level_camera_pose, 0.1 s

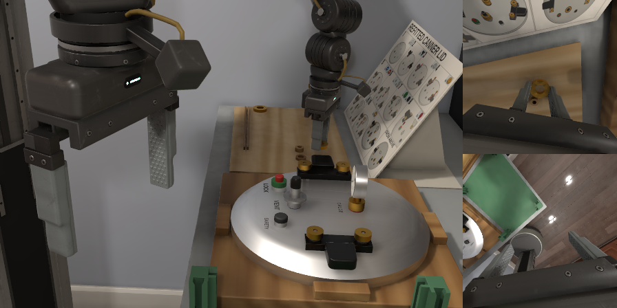R -88 232 394, 0 100 0, -50 0 -86, 110. L 210 521 1171, 0 100 0, -45 0 -89, 34. Base. Camera 567, 1 43 90, 100 -2 0
R478558348500600500450500414110 L553630543500600500455500411034 B500500500

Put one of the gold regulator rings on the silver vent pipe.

L551624536500600500455500411024
